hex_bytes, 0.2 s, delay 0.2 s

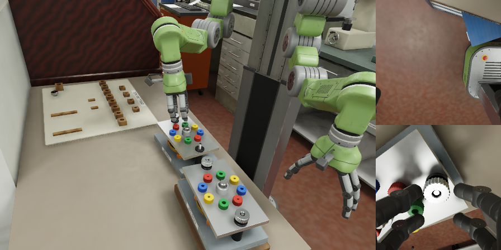R 3 422 732, 19 98 0, 4 0 100, 32, tips 18 -24 147, 18 24 146, -18 24 146, -18 -24 146. L 350 447 449, 0 100 0, -64 0 77, 126, tips 18 74 147, 18 -74 147, -18 -74 147, -18 74 147. Base. Camera 520, 4 53 84, 100 -7 0

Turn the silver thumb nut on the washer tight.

8138607FB70080326ABE68008138008007F38008007EE7F6800800800800800800800800800000800800800800800800800800800800800800800800800
